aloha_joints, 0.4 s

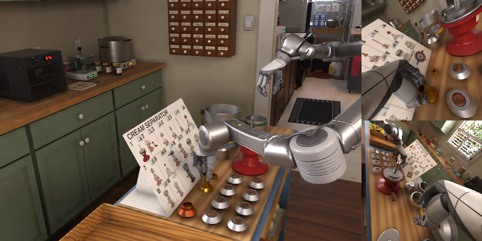R joints 45 68 -45 141 59 -69 40, 522 -189 267, 0 0 -100, 76 65 0, 30, tips 15 28 134, 26 74 135, 7 74 136, -11 43 71. L joints 36 59 -49 101 72 -46 -10, 641 282 71, 0 1 -100, -65 76 1, 24, tips 15 -30 134, 26 -71 135, 7 -70 136, -11 -43 71. Torso joints 808. Base. Camera 267 1254 679, 41 -84 -35, -90 -43 -2
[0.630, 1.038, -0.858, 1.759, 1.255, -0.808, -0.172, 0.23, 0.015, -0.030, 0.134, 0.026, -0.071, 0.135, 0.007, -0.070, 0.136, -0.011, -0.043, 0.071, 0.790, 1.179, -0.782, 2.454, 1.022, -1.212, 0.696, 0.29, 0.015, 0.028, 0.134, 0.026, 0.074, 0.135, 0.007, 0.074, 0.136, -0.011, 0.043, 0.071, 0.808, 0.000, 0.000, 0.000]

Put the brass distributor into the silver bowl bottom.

[0.629, 1.038, -0.858, 1.758, 1.256, -0.808, -0.173, 0.02, 0.018, -0.058, 0.124, 0.023, -0.055, 0.131, 0.006, -0.054, 0.129, -0.011, -0.044, 0.068, 0.791, 1.179, -0.782, 2.454, 1.022, -1.212, 0.696, 0.29, 0.015, 0.028, 0.134, 0.026, 0.074, 0.135, 0.007, 0.074, 0.135, -0.011, 0.044, 0.071, 0.808, 0.000, 0.000, 0.000]
